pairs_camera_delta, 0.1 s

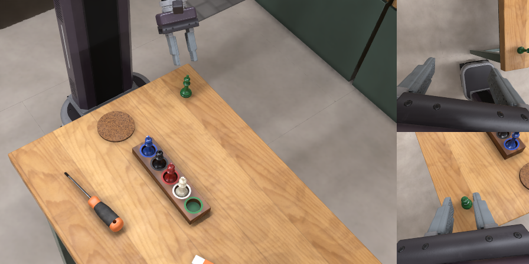R -34 -189 1324, 20 95 26, -92 27 -27, 36. L 225 -364 1340, -7 80 59, -93 17 -34, 94. Camera 1084, 7 -58 -81

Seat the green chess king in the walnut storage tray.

R: position x=+2 y=-5 z=+6 rotation rx=+0.6 ry=-0.3 rz=-0.7 | L: position x=+0 y=+0 z=+0
